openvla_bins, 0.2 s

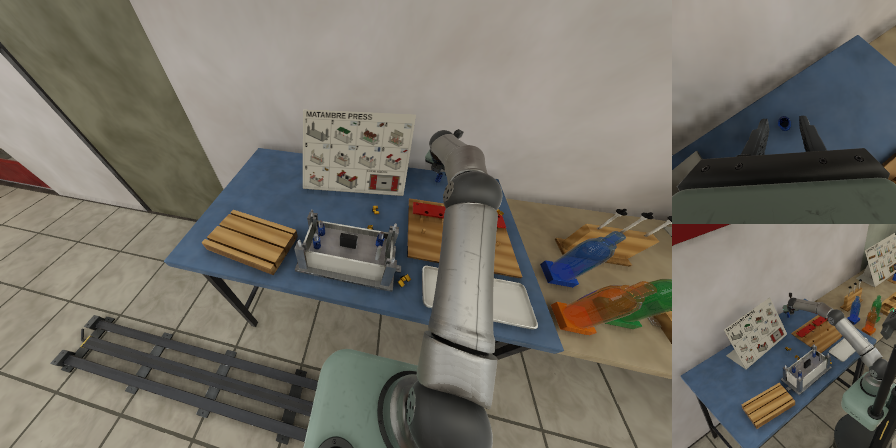R 439 -225 930, 42 18 89, 72 53 -45, 43. Base. Head 12 50. Camera 1449, 0 -65 -76

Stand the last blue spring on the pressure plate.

132 134 142 128 128 128 100 128 128 128 128 128
